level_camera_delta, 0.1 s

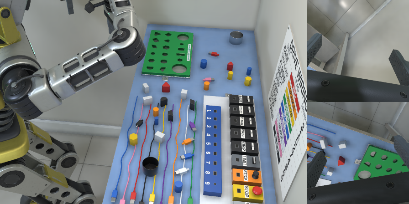R -125 734 1092, 0 100 0, -44 0 90, 110. L -351 745 1357, 0 100 0, -43 0 90, 110. Base. Camera 1800, 0 69 72, 100 0 0

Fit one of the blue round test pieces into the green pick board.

R500501501500500500500 L500500500500500500500 B555500501
